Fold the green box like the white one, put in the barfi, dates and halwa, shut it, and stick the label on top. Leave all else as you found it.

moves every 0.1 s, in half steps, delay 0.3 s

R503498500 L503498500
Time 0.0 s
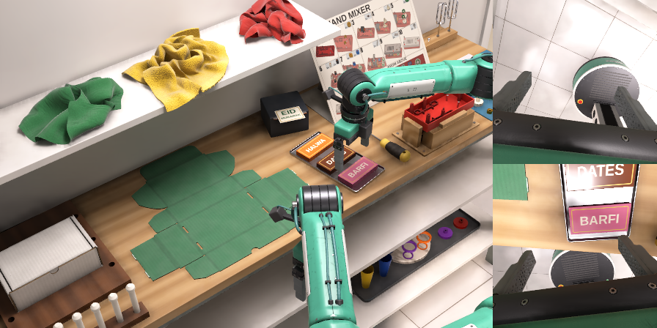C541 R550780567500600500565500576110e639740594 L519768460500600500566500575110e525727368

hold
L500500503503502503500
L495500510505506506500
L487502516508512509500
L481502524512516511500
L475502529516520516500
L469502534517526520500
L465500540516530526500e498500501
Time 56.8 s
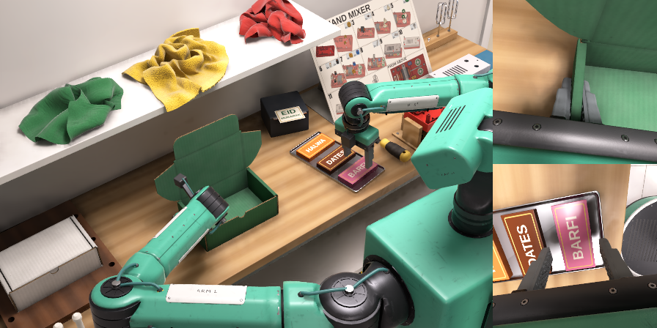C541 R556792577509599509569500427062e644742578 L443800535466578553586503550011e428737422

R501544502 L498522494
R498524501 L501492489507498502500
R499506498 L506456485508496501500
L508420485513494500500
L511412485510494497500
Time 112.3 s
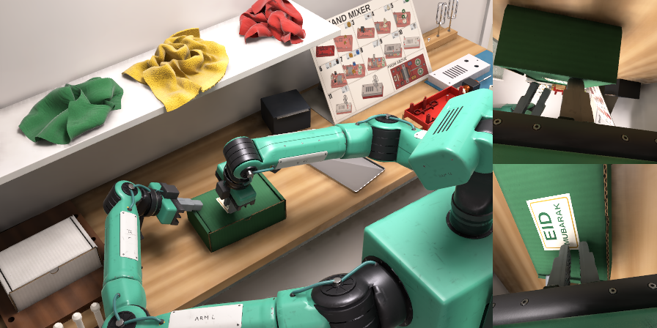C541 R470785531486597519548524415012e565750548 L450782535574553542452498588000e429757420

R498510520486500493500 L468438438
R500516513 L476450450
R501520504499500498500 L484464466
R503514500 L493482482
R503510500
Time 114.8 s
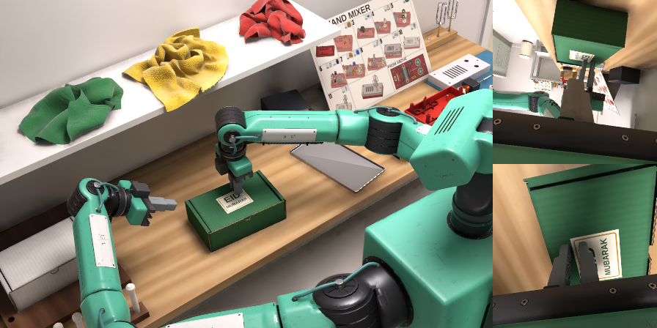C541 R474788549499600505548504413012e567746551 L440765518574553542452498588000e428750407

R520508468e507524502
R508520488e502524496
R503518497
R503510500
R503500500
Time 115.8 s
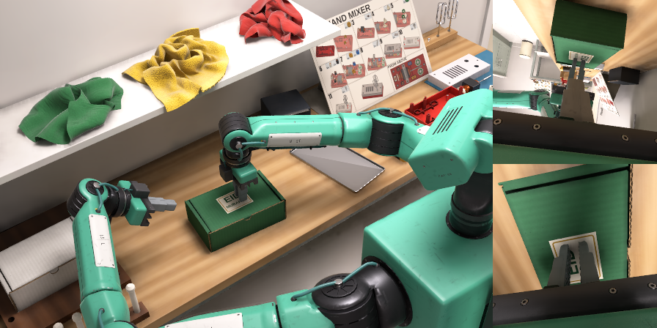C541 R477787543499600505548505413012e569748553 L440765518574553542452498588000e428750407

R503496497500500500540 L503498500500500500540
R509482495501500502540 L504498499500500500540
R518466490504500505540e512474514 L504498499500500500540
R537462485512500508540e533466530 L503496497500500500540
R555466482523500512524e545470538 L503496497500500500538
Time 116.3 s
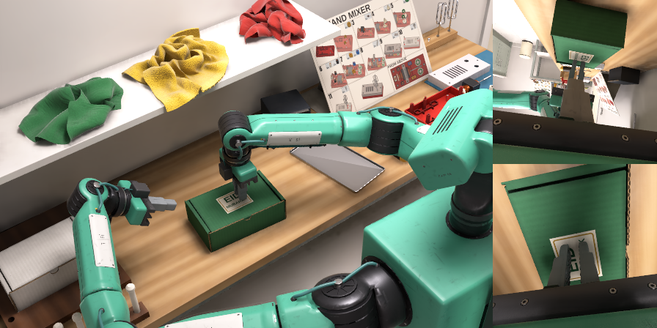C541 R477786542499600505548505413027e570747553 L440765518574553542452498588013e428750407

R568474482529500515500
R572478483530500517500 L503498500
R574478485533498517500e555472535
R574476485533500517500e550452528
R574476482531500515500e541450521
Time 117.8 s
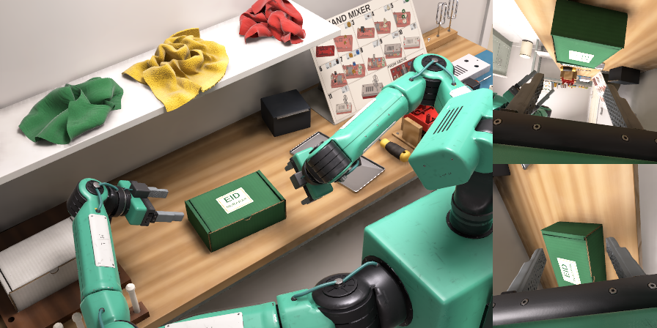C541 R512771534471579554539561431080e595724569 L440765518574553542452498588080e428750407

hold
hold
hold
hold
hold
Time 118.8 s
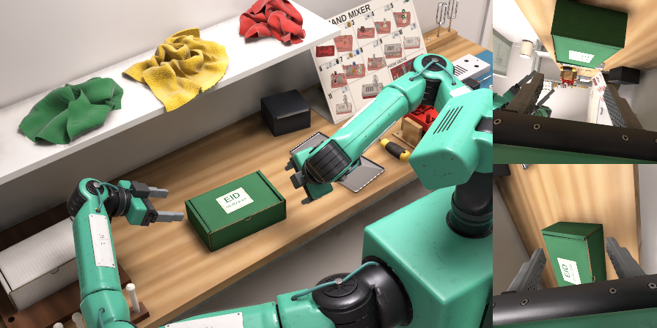C541 R512771534471579554539561431080e595724569 L440765518574553542452498588080e428750407

done
